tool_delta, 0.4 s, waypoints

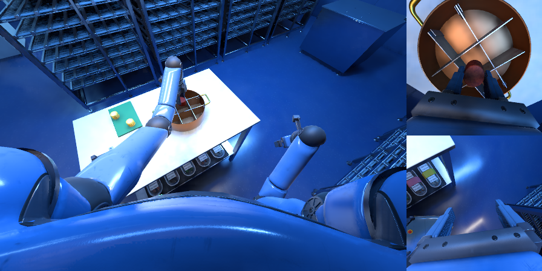R 423 612 307, 22 91 36, 95 -29 14, 94. L -139 618 600, 0 100 0, 36 0 93, 45. Base. Camera 755, 0 87 49, 100 0 0

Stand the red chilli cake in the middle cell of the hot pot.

R500500500 L501500541501500500499 B500500500
